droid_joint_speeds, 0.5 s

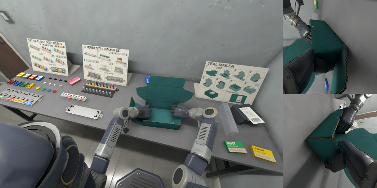R joints -31 26 47 81 30 -85 -126, 550 -91 36, 59 10 -80, -16 99 0, 27, tips 16 26 123, 21 70 125, 4 66 125, -12 64 122, -28 90 109. L joints 26 1 -26 97 39 -55 -109, 510 117 23, 71 10 -70, -13 99 1, 0, tips 13 -40 125, 21 -54 125, 4 -52 126, -13 -50 122, -27 -50 109. Torso joints 582. Base. Camera 106 24 662, 64 20 -74, 30 -96 0

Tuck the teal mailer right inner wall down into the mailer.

[0.00, -0.01, 0.00, 0.00, 0.02, 0.02, -0.03, 0.96, 0.000, 0.019, -0.002, 0.000, -0.011, -0.002, -0.001, -0.010, -0.002, 0.000, -0.006, 0.000, 0.000, 0.000, 0.000, 0.00, 0.00, 0.00, 0.00, 0.00, 0.00, 0.00, 1.00, 0.000, 0.000, 0.000, 0.000, 0.000, 0.000, 0.000, 0.000, 0.000, 0.000, 0.000, 0.000, 0.000, 0.000, 0.000, 0.000, 0.000, 0.000, 0.000]
